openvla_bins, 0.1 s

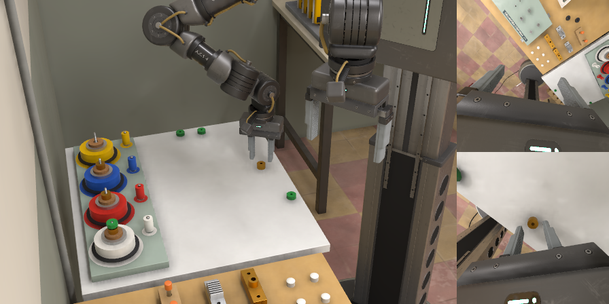R 90 10 1818, 2 84 55, -96 -13 25, 40. L 187 -15 1067, 3 84 54, -80 -31 51, 110. Base. Camera 1041, -3 -84 -54

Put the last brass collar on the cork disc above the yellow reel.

128 130 130 128 128 128 92 128 128 128 128 128 128 255 128 128 128
